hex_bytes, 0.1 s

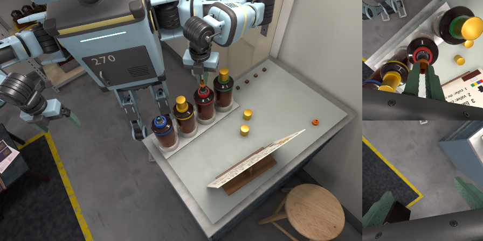R -515 624 388, 0 100 0, 99 0 13, 110. L -8 635 552, 0 100 0, 96 0 -29, 12. Base. Camera 910, -12 85 51, 99 14 0

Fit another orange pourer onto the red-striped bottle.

8008008008008008000007FC802820800800800FFF800800800
